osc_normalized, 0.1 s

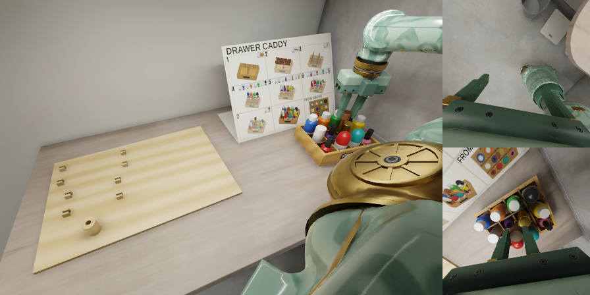R 194 -698 955, 0 0 -100, -81 -59 0, 26. L 363 317 997, 0 1 -100, -18 -98 -1, 110. Base. Head -52 42. Camera 159 -66 1285, 46 -58 -67, -78 -62 0

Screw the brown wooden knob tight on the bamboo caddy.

[0.000, 0.000, 0.000, -0.003, 0.002, -0.332, 1.00, 0.000, 0.000, 0.000, 0.000, 0.000, 0.000, -1.00, 0.000, 0.000, 0.000, 0.000, 0.000]
